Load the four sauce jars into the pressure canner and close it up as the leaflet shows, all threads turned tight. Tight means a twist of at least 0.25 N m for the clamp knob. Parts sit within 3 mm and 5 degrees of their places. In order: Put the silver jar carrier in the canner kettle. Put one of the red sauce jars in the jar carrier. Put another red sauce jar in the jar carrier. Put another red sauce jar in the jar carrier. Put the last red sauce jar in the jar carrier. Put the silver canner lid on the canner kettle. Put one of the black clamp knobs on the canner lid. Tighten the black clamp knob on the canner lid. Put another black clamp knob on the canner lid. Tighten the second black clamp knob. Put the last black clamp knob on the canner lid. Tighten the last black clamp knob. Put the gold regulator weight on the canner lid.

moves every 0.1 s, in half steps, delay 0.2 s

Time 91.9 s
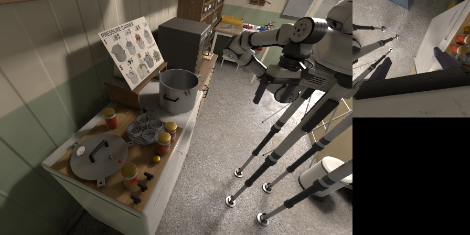C544 R590586364497599487403494478110e576570450

hold
B501502501
B504506502
B508512505
B512518507
B515524509
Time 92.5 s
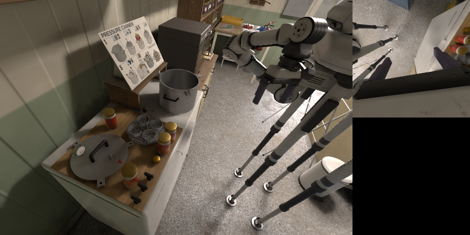C544 R589586363497599487403494477110e575570449

B519529511
B522534513
B524538515
B525541516
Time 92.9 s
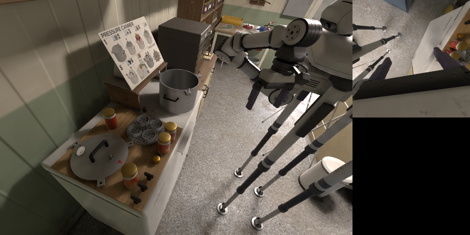C544 R579586354497599487403494475110e564570441

B527543517
B528544517
B528544517
B527544517
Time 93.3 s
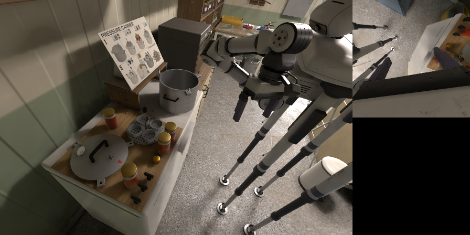C544 R563586339498599487405494470110e544570425

B526542516
B525540515
B523536514
B521532513
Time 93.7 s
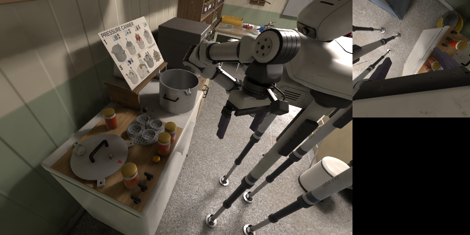C544 R547586322499599487406494466110e524570408

B518527511
B515523509
B511517507
B506511504
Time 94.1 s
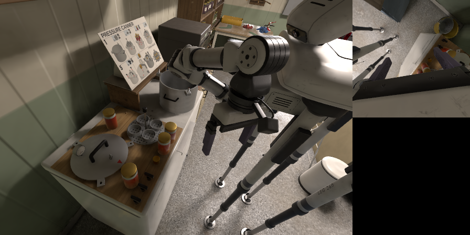C544 R535586310499599487408494462110e509570394

hold
hold
hold
hold
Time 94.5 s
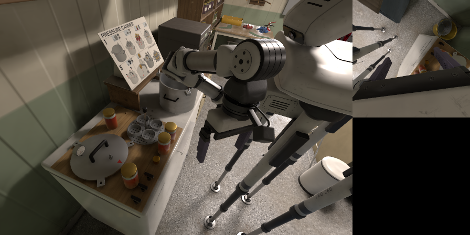C544 R533586306499599487408494461110e504570388

hold
hold
hold
R491506513503516501460
R483512525504530505460
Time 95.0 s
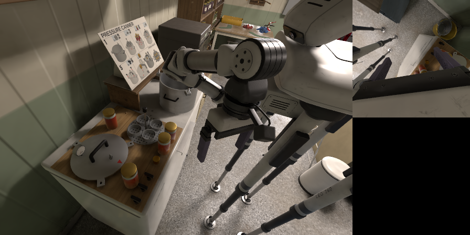C544 R533586306499599487408494461110e504570388

R480514533505538506460
R482514532505538506500
R479514531505538506500
R477514532505538506460
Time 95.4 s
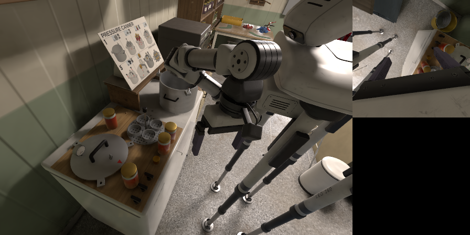C544 R530588311495599490403492477110e506567394

R475514538503538507463
R474516540501538508500
R471518542501538508500
R468520545501538508500e517502547
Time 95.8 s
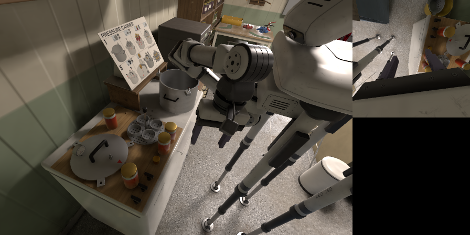C544 R526591318488599495401488505070e510564402

R465522549500538509500
R462524552500538509500
R460524553500538509500
R459524556499536512500
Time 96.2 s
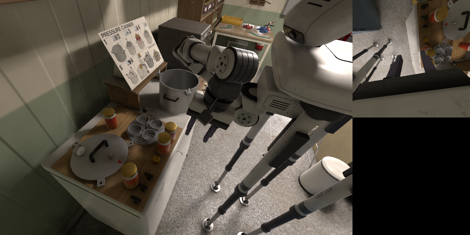C544 R519595327481598500407482531046e514564412

R458524557499536512500
R457526559499536512500
R457526559497536512500
R457526559495536513500e528518551
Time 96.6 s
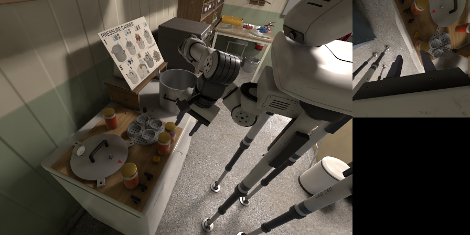C544 R511600339475597505420476555046e519565423

R457526559495538513500e528518547
R457526559495536513500
R458524557495536513500
R459522554495536513500
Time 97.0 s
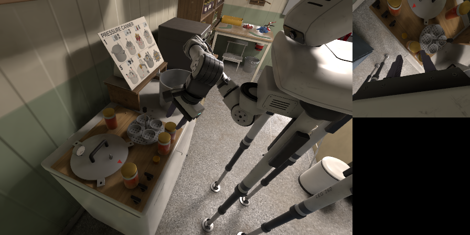C544 R502606351468594509439472574046e526569434

R460522553493536514500
R462522552492534517500
R463520550492534517500
R464520547492534517500
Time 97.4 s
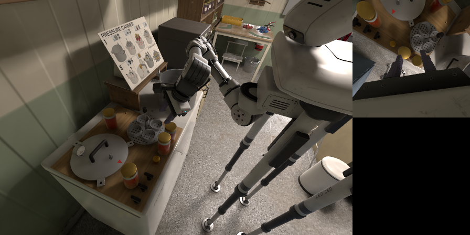C544 R493610363462592515463471588046e532571442

R464518547490534518500e520520524
R466518546490534518500e520520524
R469516543490532516500
R470516540490532518500
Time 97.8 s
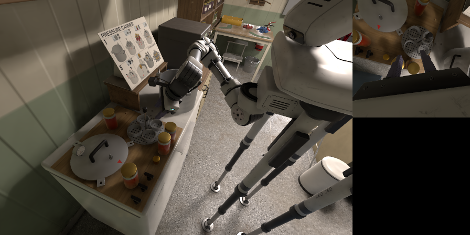C544 R486615373456588519490474596046e538574447

R472514539489532518500
R473514538487532519500
R473512537487532519500
R473514537487532519500
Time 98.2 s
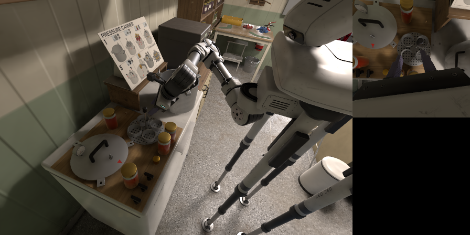C544 R480618381450583524515481597046e542577451

R473514537487530519500
R474514536487528519500
R484508523492518512500
R493504510498506505500
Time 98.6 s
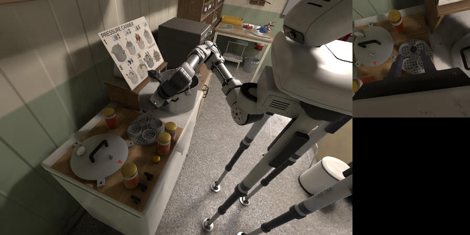C544 R474621389445579528539495592046e545580454

hold
hold
R493524503500500500500
R485548507
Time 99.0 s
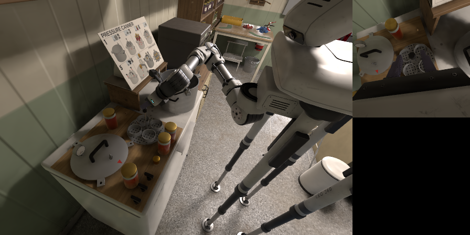C544 R472622392443577529546500589046e546582455

R482562508
R482556508
R489536505
hold
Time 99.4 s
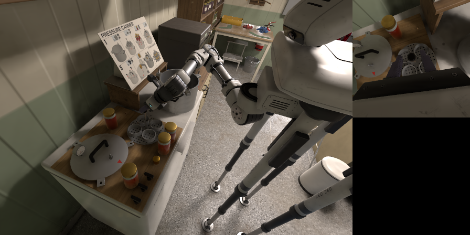C544 R470630393443577530546500589046e545585456

hold
R500498500500500500460
R500500500500500500460
R500500500500500500460
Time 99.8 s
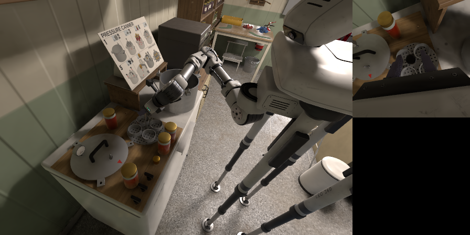C544 R468635394443577529546500589046e545588456

hold
R500500500500500500460
hold
hold
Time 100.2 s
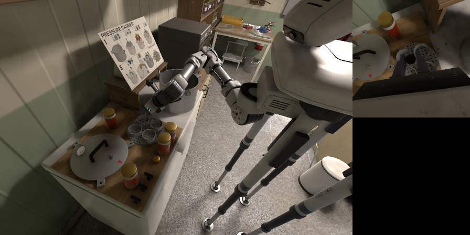C544 R468635394443577529546500589022e545587456

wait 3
R500478500
R500454500
R501420502
R503398503
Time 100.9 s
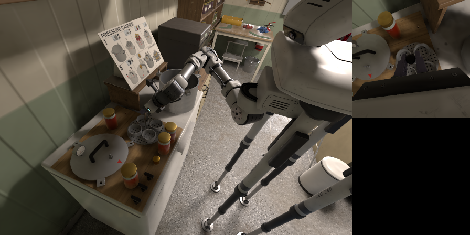C544 R468634394443577529546500589022e545587456

R507388510
R511390519
R519396531
R524402544
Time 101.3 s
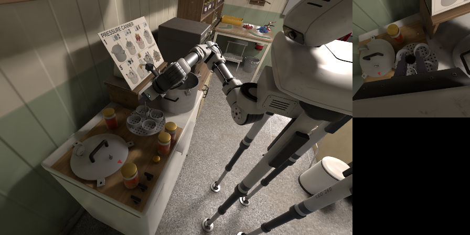C544 R469615395444577529546500589022e548579455

R531414558e553496520
R536424569
R540436578
R543446586
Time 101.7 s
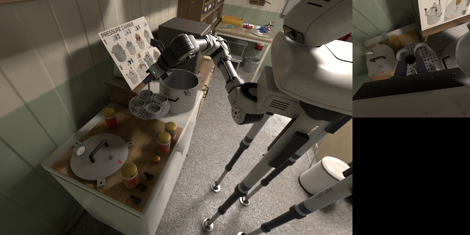C544 R474595404443577529546500589022e557575457

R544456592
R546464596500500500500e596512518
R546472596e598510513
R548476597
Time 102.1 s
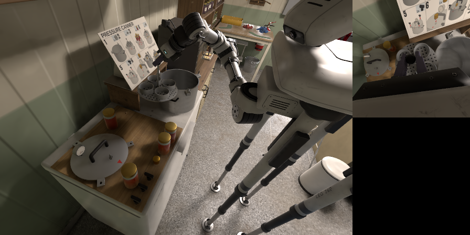C544 R483583421443577529546500589022e572578462

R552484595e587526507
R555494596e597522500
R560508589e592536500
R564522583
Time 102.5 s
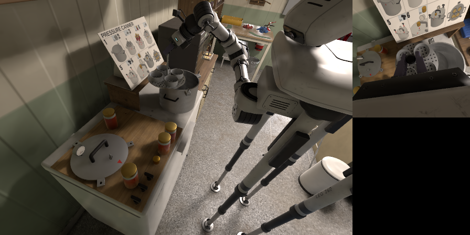C544 R493579441443577529546500589022e591582464

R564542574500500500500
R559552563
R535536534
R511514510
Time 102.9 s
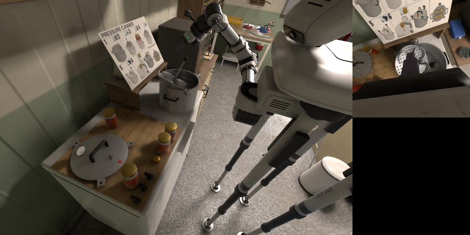C544 R506583458443576529546500589000e608592464

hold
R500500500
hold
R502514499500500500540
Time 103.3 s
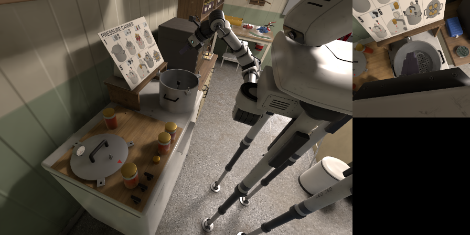C544 R510587462443576529546500589000e613598463

R504556494500500500540
R507594492500502500540
R509612491500502500540
R511612491500502500540
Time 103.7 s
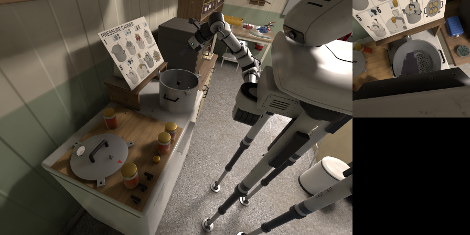C544 R511592462443577529546500589000e614601463

R510614489500502500540
R508600490499502498540
R504558494499502498540
hold
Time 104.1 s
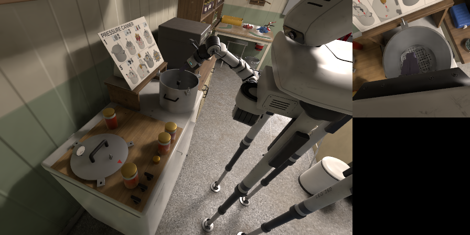C544 R513615460443576530547500588006e621617461

R502500499500500500500
hold
R500500500
hold
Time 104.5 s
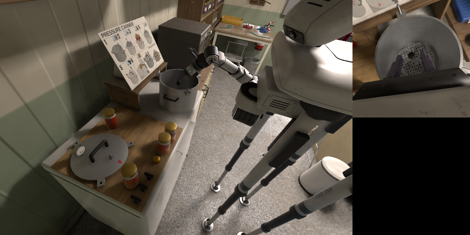C544 R514622459444577531548500588046e623622459

hold
R491524504
R482548508
R477562508
R482558508
